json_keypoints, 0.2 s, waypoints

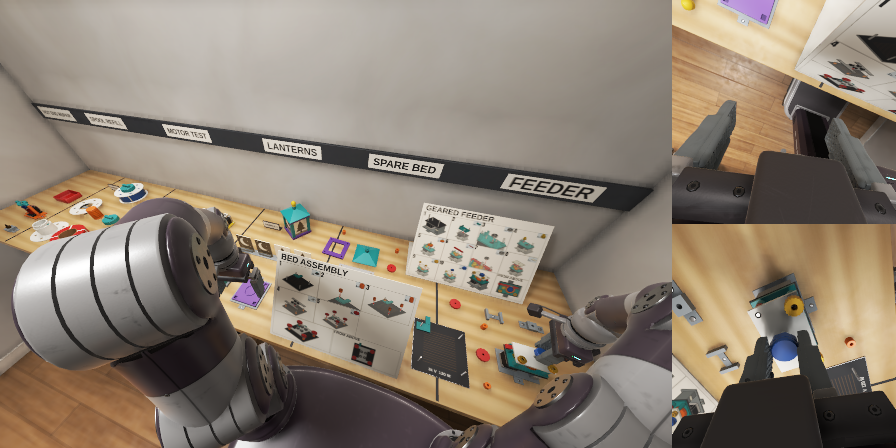R 376 -449 921, 0 -1 -100, -98 22 0, 28. L 236 348 1072, 1 1 -100, 21 -98 -1, 94. Base. Camera 20 24 1586, 69 22 -69, 30 -95 0
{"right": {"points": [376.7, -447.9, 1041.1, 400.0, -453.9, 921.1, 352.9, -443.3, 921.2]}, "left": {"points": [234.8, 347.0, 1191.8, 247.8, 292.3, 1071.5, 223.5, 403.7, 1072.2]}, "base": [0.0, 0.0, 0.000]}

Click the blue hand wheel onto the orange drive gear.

{"right": {"points": [377.2, -447.1, 1035.3, 395.6, -452.1, 915.2, 358.0, -444.0, 915.3]}, "left": {"points": [234.6, 346.6, 1192.0, 247.3, 291.7, 1071.8, 223.9, 403.2, 1072.3]}, "base": [0.1, -0.1, 0.000]}
